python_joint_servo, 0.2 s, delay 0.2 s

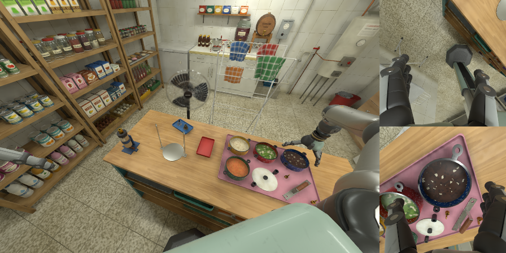R joints 86 76 -124 44 -61 25 -145, 354 -776 101, -1 0 -100, -87 -50 1, 126, tips 0 -88 137, 23 86 139, 0 86 139, -23 86 139. L joints -2 134 17 124 -70 42 -131, 392 369 448, 0 0 -100, 0 -100 0, 126, tips 0 76 145, 23 -74 147, 0 -74 147, -23 -74 147. Torso joints 886. Base. Head -16 45. Camera 132 -24 755, 68 -19 -71, -28 -96 0
right.servo_j([1.498, 1.320, -2.158, 0.772, -1.072, 0.438, -2.525])
right.gripper.move(0.126)
right.move_thumb(0.000, -0.088, 0.137)
right.move_index(0.023, 0.086, 0.139)
right.move_middle(0.000, 0.086, 0.139)
right.move_ring(-0.023, 0.086, 0.139)
left.servo_j([-0.043, 2.342, 0.288, 2.159, -1.226, 0.734, -2.285])
left.gripper.move(0.126)
left.move_thumb(0.000, 0.076, 0.145)
left.move_index(0.023, -0.074, 0.147)
left.move_middle(0.000, -0.074, 0.147)
left.move_ring(-0.023, -0.074, 0.147)
torso.move(0.886)
base.move(0.000, 0.000, 0.000)
head.move(-0.281, 0.786)

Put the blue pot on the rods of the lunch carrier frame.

right.servo_j([1.424, 1.287, -2.161, 0.725, -1.013, 0.491, -2.503])
right.move_thumb(0.000, -0.088, 0.138)
left.servo_j([-0.044, 2.342, 0.289, 2.158, -1.225, 0.734, -2.284])
head.move(-0.280, 0.786)
